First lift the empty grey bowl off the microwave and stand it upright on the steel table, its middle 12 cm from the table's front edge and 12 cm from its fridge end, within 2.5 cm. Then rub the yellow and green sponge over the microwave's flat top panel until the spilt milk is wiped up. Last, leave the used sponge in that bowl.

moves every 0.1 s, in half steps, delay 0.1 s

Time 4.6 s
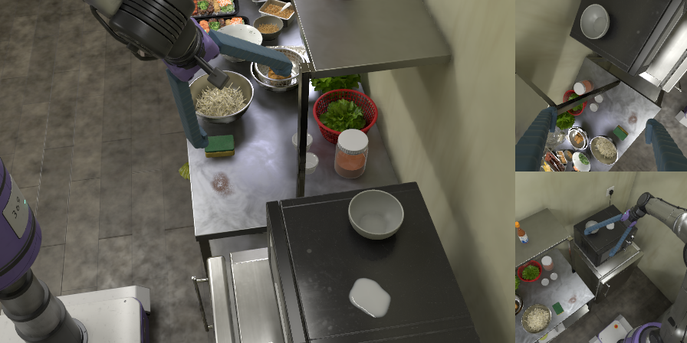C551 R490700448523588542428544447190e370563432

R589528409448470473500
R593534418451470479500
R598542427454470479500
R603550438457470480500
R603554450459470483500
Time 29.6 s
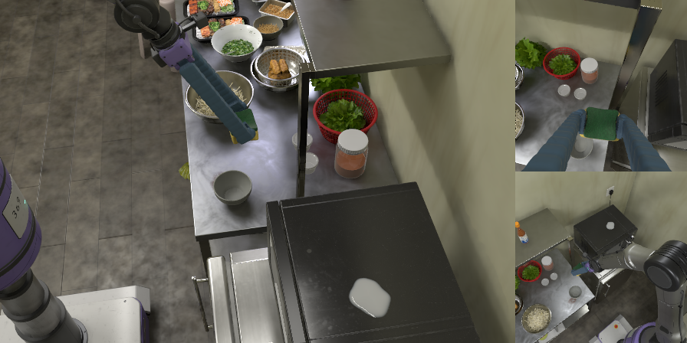C551 R483750485541591510521501402068e376566461

R542466389497518499500
R546472389497518499500
R547478390497518499500
R548484392496518498500
R551490393496518498500
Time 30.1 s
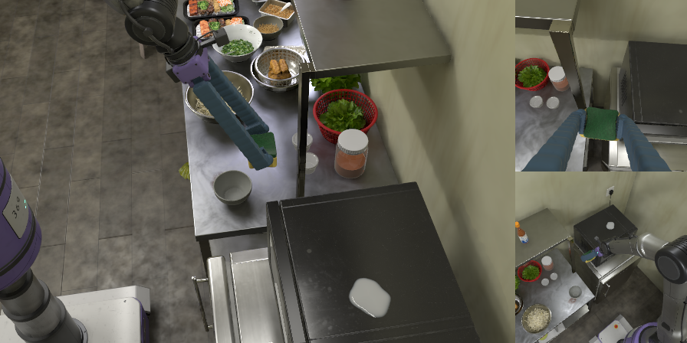C551 R496743458542591504505502400068e378566451

R551496397496516498500
R551500397496516498500
R551500397496516498500
R551500397496516498500
R552498399496516498500
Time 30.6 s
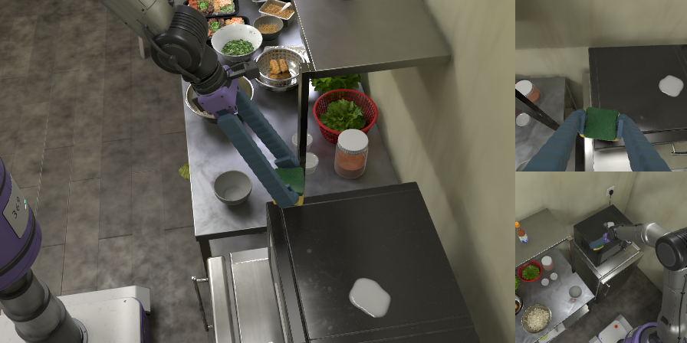C551 R511743431542591498492501400068e388571441

R552498399496514498500
R552498399496512498500
R552500399496512498500
R552504402496514498500
R550510403498514497500
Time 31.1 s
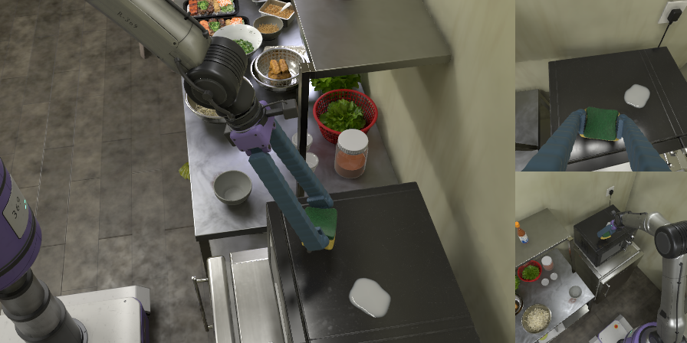C551 R526744405541591492481501402068e399580430

R544528411498512497500
R535554424498508497500
R527564448495506496500
R514556470
R503534489498502497500
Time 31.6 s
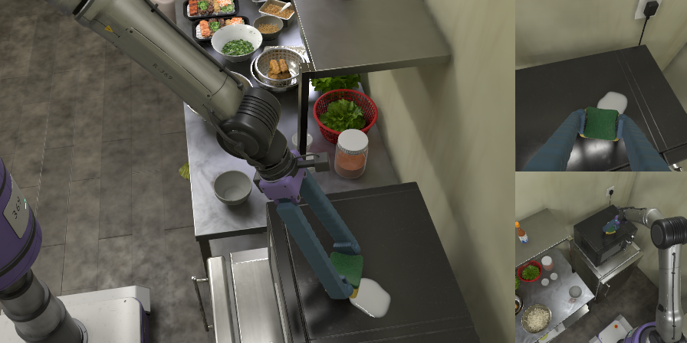C551 R535757388541591489474500403068e411592422

R496514498
hold
hold
hold
hold
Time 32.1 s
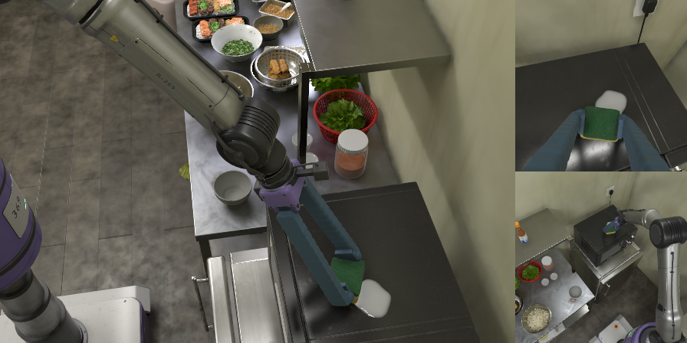C551 R535759387542590489474500404068e411592421

R526502493
R556500484
R575502477
R578502475
R574498471499502498500
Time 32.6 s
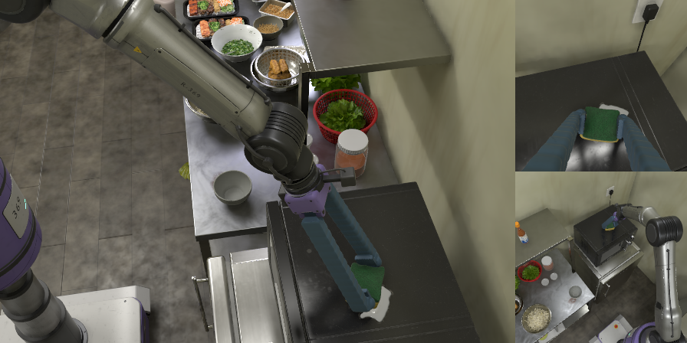C551 R549759383540591489474500404068e419602419

R562500464
R521500458500504496500
R475500457500506496500
R438496480
R422500511
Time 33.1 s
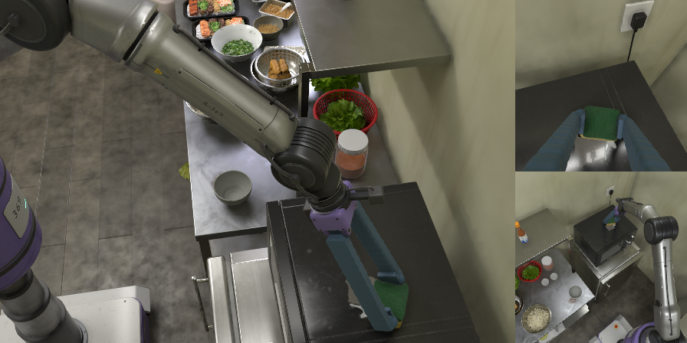C551 R551759374541590488470501405068e420604414

R418502528
R422500530
R446500534499498503500
R478500537
R524502520500498504500
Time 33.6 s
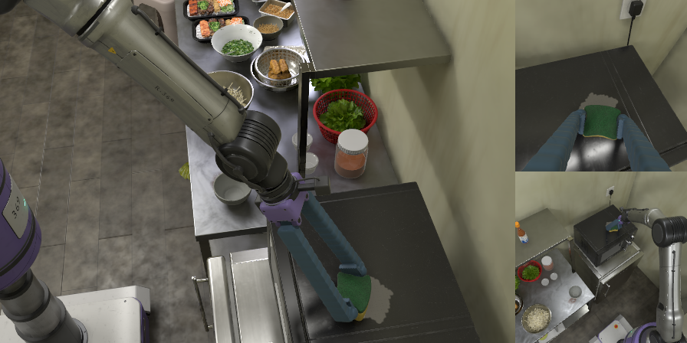C551 R536759381543589487471500404068e412593419

R562502494
R580500476
R583500474
R580498476
R580500476
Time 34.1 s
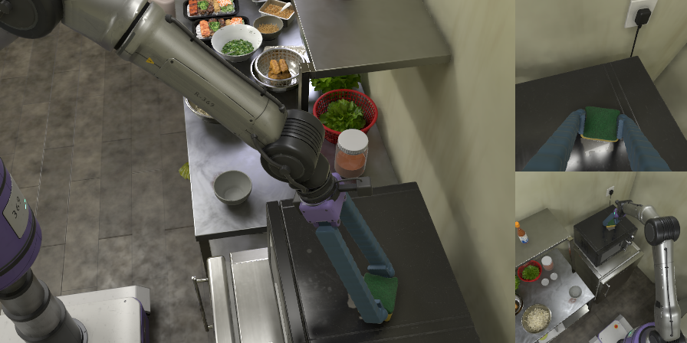C551 R555759377540591488471500404068e423607416

R573500478
R559500482
R535498488
hold
R503498501
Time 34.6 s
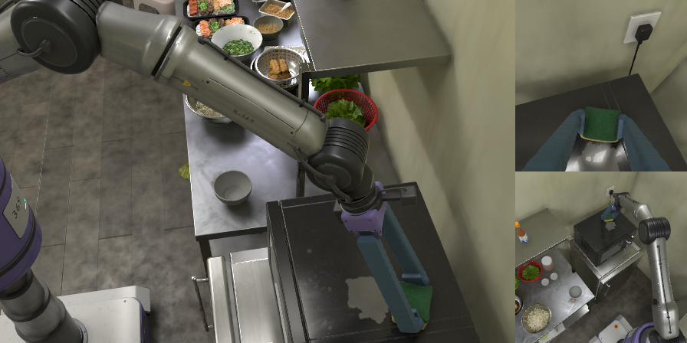C551 R567759373540591488472500404068e430617414

hold
R499494503
R489466516
R476434534500496500500
R457422555500494500500
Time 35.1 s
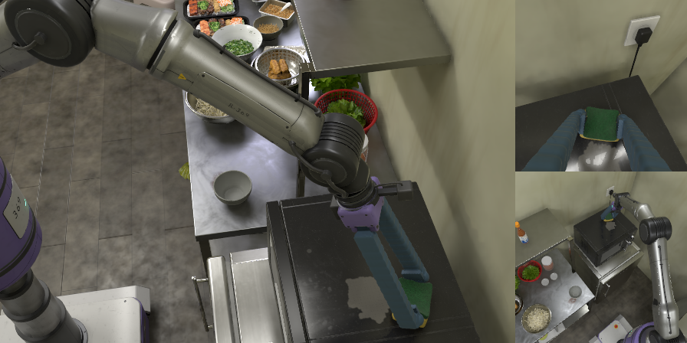C551 R565753377541590488473500404068e426611416

R444434568500494500500
R435460581501494502500
R432480587502492503500
R429492587502492503500
R427496588502492503500
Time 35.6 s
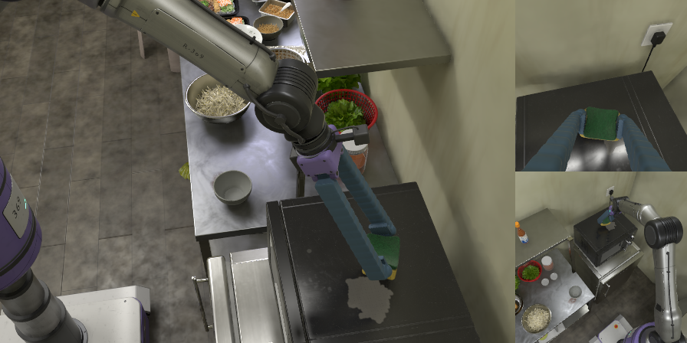C551 R548744398543590490479499402068e411591428

R427496588502490503500
R429496589502490503500
R427496588503490505500
R427496588503490505500
R429496587502490503500
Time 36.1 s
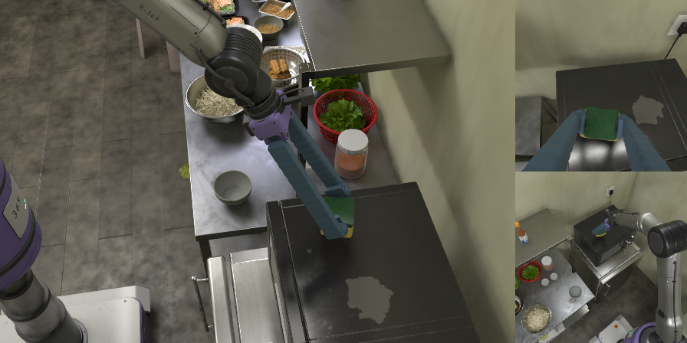C551 R529743421544590494487499401068e399579438

R429496587502488503500
R429496589500488504500
R427496588501488506500
R429496587503488505500
R429496587502486503500
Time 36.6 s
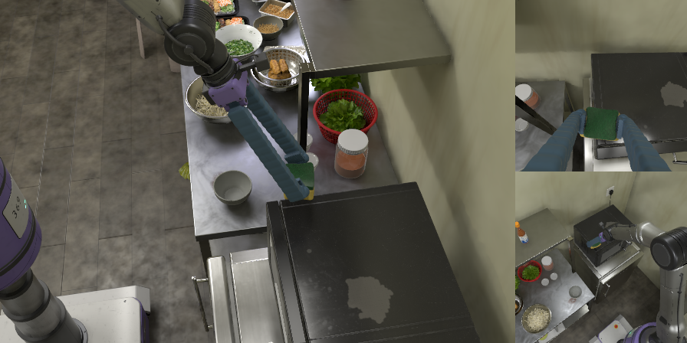C551 R509743444543590498497499400068e386570447

R429500589502486503500
R430506591502486503500
R436516590502484503500
R440526589502484503500
R446542591502484503500
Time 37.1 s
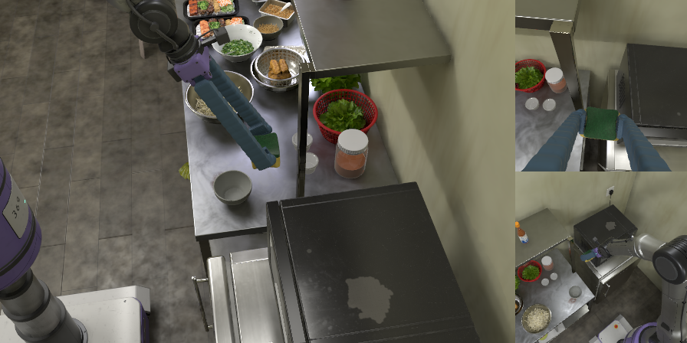C551 R491746468543590503511499401068e378566456

R453554591502484503500
R464566586502486503500
R471574582502486503500
R477584580501488502500
R482588580500488500500
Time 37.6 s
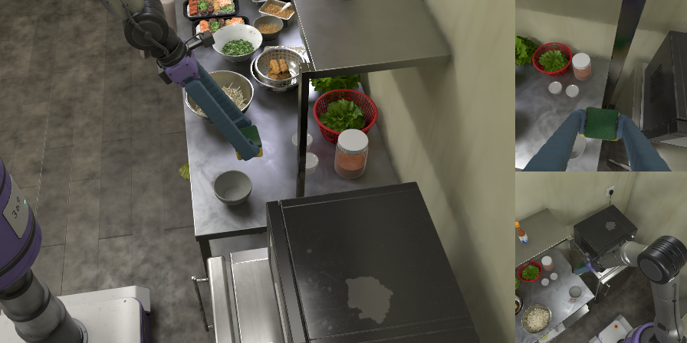C551 R482765488540591509523500403068e389573466

R486590575500488500500
R486590568501490502500
R487592558503490501500
R484596550503490501500
R478600537
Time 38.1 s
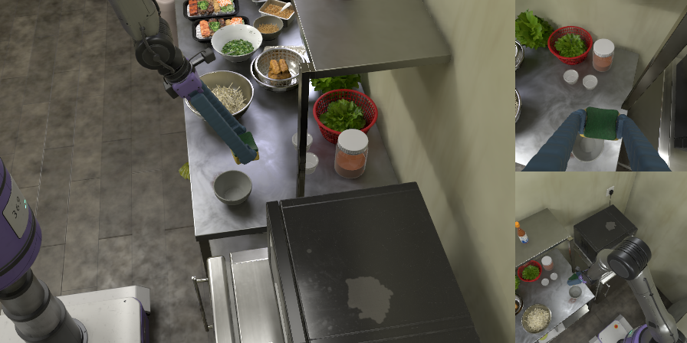C551 R478791504538592512532499405068e407590481

R473602524502494499500
R469604510
R468602501
R468598499502498499500
R473588498
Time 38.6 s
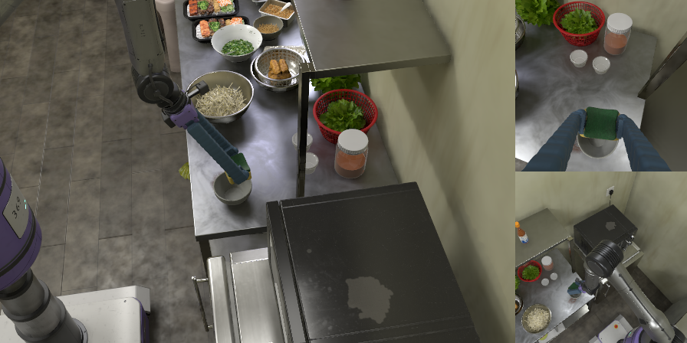C551 R471819507538591513535499406068e425614491

R482570497
R491550496
R496524498
hold
hold
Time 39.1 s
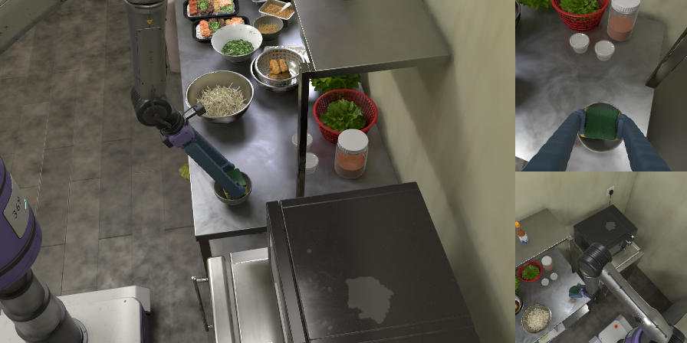C551 R469831507539591514535499406068e432626493

hold
R498498501500500500540
hold
hold
hold
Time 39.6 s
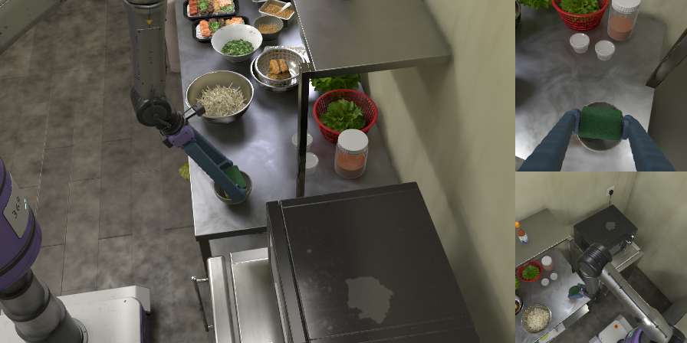C551 R468831507538591514535499406108e432626494

R500492500
R506470501
R509450504
R506456501
R500474500
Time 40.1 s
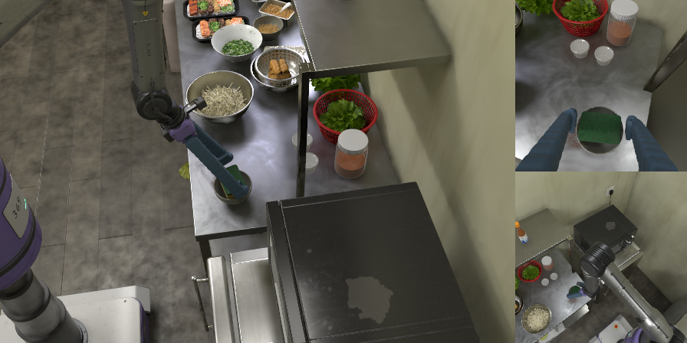C551 R470824507539591514535499406108e428619492

hold
hold
hold
R498496501500500500460
R498498501500500500460
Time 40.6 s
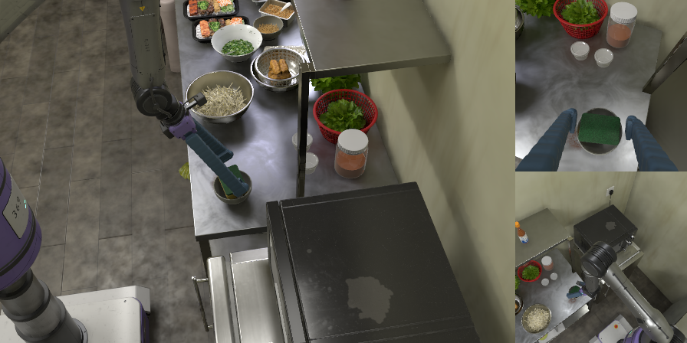C551 R470823507538591514535499406101e427618492

R497498499500500500460
R499496498500500500460
R499496498500500500460
R498496501500500500477
R498498501
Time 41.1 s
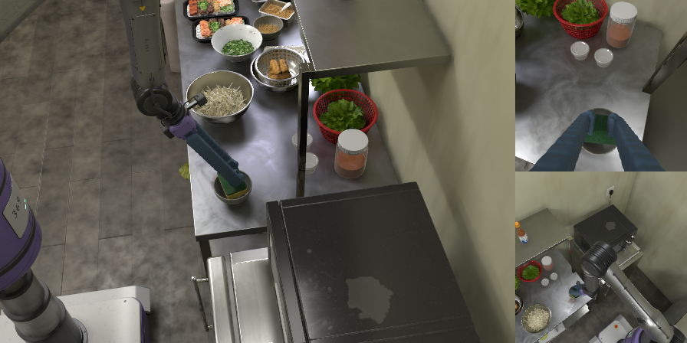C551 R470823507538591514535499406026e427618492

hold
R499510498
R499532498
R500548500
R500550500
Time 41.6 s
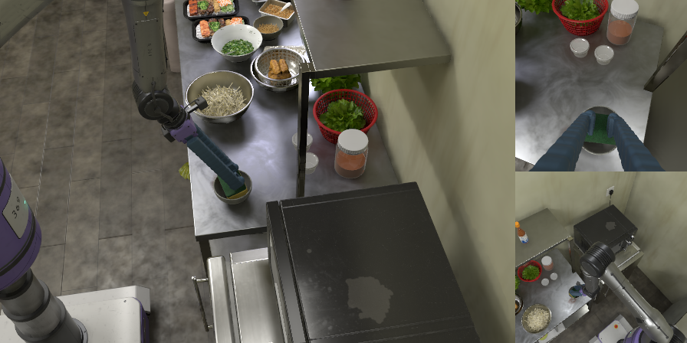C551 R470830507538591514535499406026e431624493

R497536499
hold
hold
hold
R497486499
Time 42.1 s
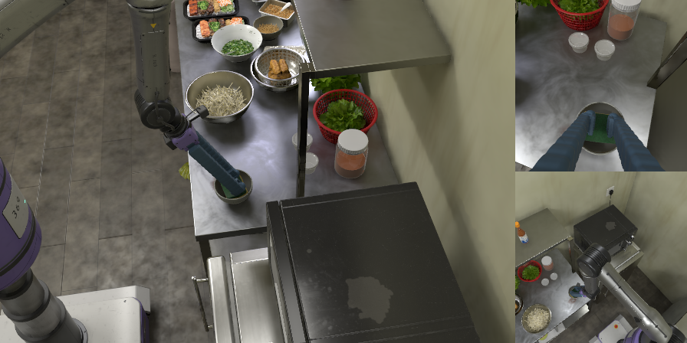C551 R470834507539591514535499406026e433629494

R497466499500500500511
R498440501
R504420502502500499540
R509406504502500499540
R517404504501500497540
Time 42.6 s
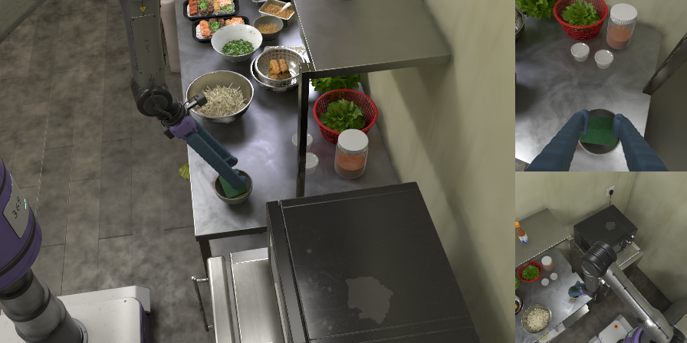C551 R472818508539591515535500406077e425613490

R518416506501500497540
R514434508501500497540
R508462505501500497540
R503486501502500499540
R500498500500500500540
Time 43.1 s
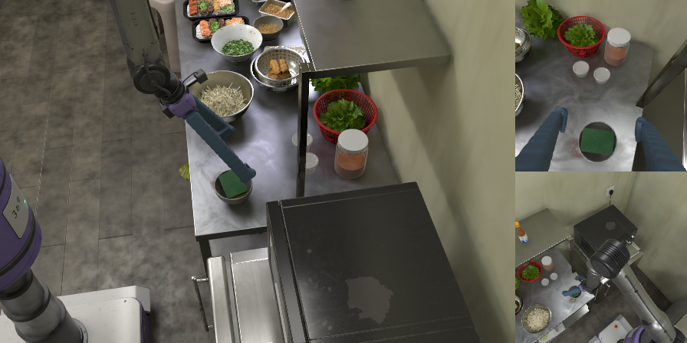C551 R475804509541590516535500406173e416602487

R500498500500500500517
hold
R497496499
hold
hold
